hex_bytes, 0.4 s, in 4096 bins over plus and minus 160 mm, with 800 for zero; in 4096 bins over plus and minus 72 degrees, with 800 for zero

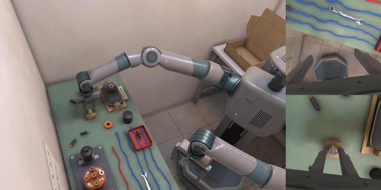R -215 1038 711, 0 100 1, 93 0 37, 36. L 271 932 355, 0 100 0, -77 0 64, 128. Base. Camera 1096, 7 77 63, 100 -9 0

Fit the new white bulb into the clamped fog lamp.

7F98007FF8097F9801FFF800800800800800800000800800800
